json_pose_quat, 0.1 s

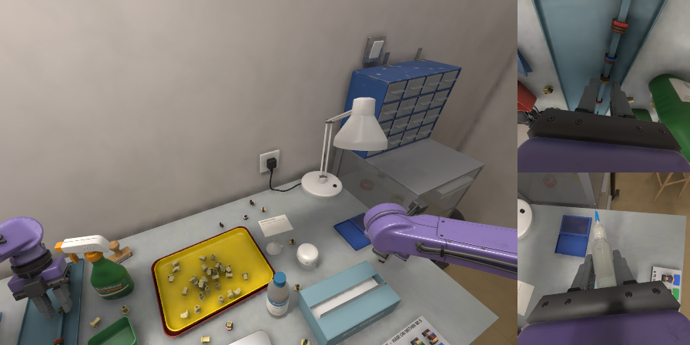R 497 -367 147, 39 -46 -80, -76 -64 0, 34. L 449 470 35, -32 -13 -94, 39 -92 0, 27. Base. Camera 137 -6 669, 80 -6 -60, -7 -100 0
{"right": {"position": [0.497, -0.367, 0.147], "rotation": [0.136, 0.860, -0.399, 0.288], "gripper": 0.034}, "left": {"position": [0.449, 0.470, 0.035], "rotation": [0.034, 0.965, 0.196, -0.172], "gripper": 0.027}, "base": [0.000, 0.000, 0.000]}

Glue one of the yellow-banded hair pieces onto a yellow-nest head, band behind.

{"right": {"gripper": 0.033}, "left": {"position": [0.450, 0.471, 0.026], "rotation": [0.034, 0.965, 0.197, -0.171]}}
